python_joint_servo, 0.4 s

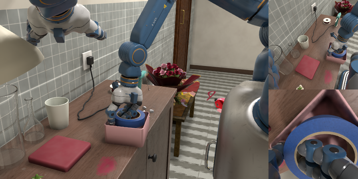R joints -14 57 3 101 138 -26 0, 479 5 875, 9 10 -99, -59 -80 -14, 14, tips 0 -48 119, 14 -11 103, -14 -11 103. L joints 20 17 -8 99 52 65 -28, 503 257 1187, 43 -76 -49, -88 -48 -2, 115, tips 0 72 116, 15 -71 117, -15 -71 117. Torso joints 232. Camera 174 712 1263, 34 -88 -35, -93 -36 0
right.servo_j([-0.243, 1.002, 0.044, 1.767, 2.404, -0.451, -0.004])
right.gripper.move(0.014)
right.move_thumb(0.000, -0.048, 0.119)
right.move_index(0.014, -0.011, 0.103)
right.move_middle(-0.014, -0.011, 0.103)
left.servo_j([0.352, 0.297, -0.135, 1.732, 0.902, 1.137, -0.493])
left.gripper.move(0.115)
left.move_thumb(0.000, 0.072, 0.116)
left.move_index(0.015, -0.071, 0.117)
left.move_middle(-0.015, -0.071, 0.117)
torso.move(0.232)

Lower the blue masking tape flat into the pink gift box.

right.servo_j([-0.243, 1.093, 0.000, 1.743, 2.357, -0.372, 0.035])
right.gripper.move(0.000)
right.move_thumb(0.000, -0.023, 0.115)
right.move_index(0.019, -0.022, 0.087)
right.move_middle(-0.018, -0.022, 0.085)
left.servo_j([0.352, 0.296, -0.135, 1.733, 0.902, 1.137, -0.494])
